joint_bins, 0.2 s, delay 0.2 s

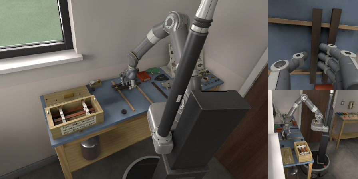R joints -11 38 17 110 -31 33 11, 553 230 27, 10 4 -99, 91 41 11, 29, tips 0 -27 176, 30 25 178, 0 25 179, -30 25 178. Torso joints 819. Base. Camera -500 416 866, 75 -17 -63, -13 -99 11

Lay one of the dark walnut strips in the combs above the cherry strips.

128 128 128 128 128 128 128 30 128 129 128 128 127 128 128 127 129 128 128 128 128 128 128 128
